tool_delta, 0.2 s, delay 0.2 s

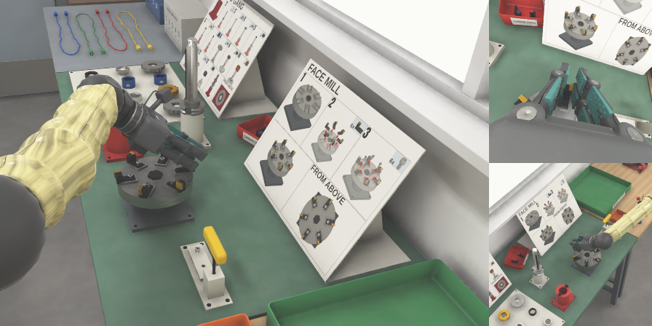R -79 577 924, 71 66 27, 35 0 -93, 15. Camera 700, 3 54 84, 100 -5 0

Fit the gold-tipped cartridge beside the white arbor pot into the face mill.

R499500499500500500485
